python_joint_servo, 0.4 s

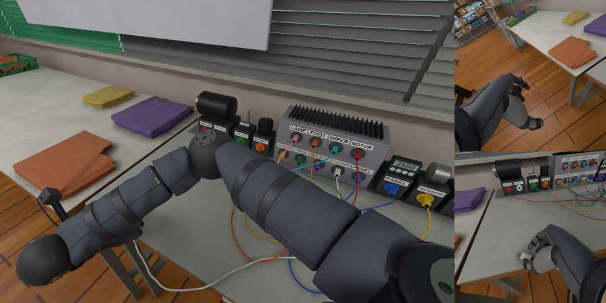R joints 88 -5 -107 87 -124 114 14, 538 20 834, 64 1 -77, 2 -100 0, 13, tips 15 27 124, 15 66 125, 6 43 75, -10 40 66, -21 39 59. L joints 112 88 -73 120 -92 91 -123, 429 382 1091, 9 -24 -97, -94 -34 -1, 51, tips 15 -2 124, 15 -92 125, 6 -43 74, -10 -40 66, -21 -39 59. Torso joints 582. Base. Head -31 38. Camera 124 -44 1307, 68 -41 -61, -51 -86 0
right.servo_j([1.536, -0.092, -1.872, 1.527, -2.164, 1.996, 0.238])
right.gripper.move(0.013)
right.move_thumb(0.015, 0.027, 0.124)
right.move_index(0.015, 0.066, 0.125)
right.move_middle(0.006, 0.043, 0.075)
right.move_ring(-0.010, 0.040, 0.066)
right.move_little(-0.021, 0.039, 0.059)
left.servo_j([1.958, 1.528, -1.270, 2.092, -1.599, 1.580, -2.148])
left.gripper.move(0.051)
left.move_thumb(0.015, -0.002, 0.124)
left.move_index(0.015, -0.092, 0.125)
left.move_middle(0.006, -0.043, 0.074)
left.move_ring(-0.010, -0.040, 0.066)
left.move_little(-0.021, -0.039, 0.059)
torso.move(0.582)
base.move(0.000, 0.000, 0.000)
head.move(-0.541, 0.662)

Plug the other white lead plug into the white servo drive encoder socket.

right.servo_j([1.462, -0.088, -1.853, 1.507, -2.245, 2.012, 0.222])
right.move_index(0.014, 0.067, 0.125)
left.servo_j([1.958, 1.527, -1.270, 2.091, -1.598, 1.581, -2.148])
left.move_thumb(0.016, -0.001, 0.124)
left.move_index(0.015, -0.091, 0.125)
left.move_middle(0.006, -0.043, 0.075)
left.move_little(-0.021, -0.039, 0.060)
